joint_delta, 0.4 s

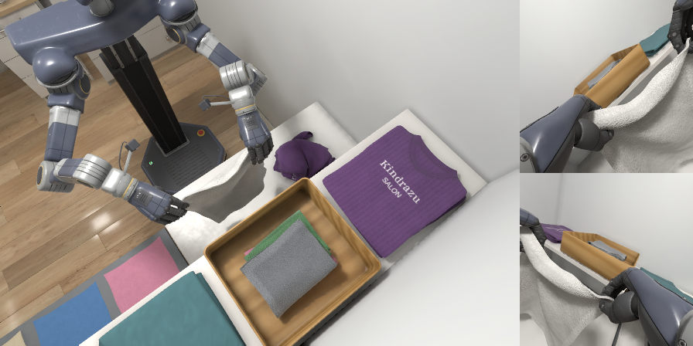R joints 36 78 -47 82 67 -69 22, 634 -123 442, 22 41 -88, 91 24 34, 0, tips 16 43 123, 21 57 125, 4 55 124, -12 51 122, -28 53 109. L joints 19 73 -33 87 34 -88 16, 634 123 439, 33 -8 -94, -91 24 -34, 0, tips 16 -41 123, 20 -58 126, 4 -55 125, -12 -50 122, -28 -52 109. Torso joints 601. Base. Camera 959 -88 1286, -30 21 -93, 58 81 0

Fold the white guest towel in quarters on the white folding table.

R500506490501485484523500t501516493i499489496m500497499r500500500 L504469488507483500509500t501483493i500514495m501504498r500500500l500500500 B500500500
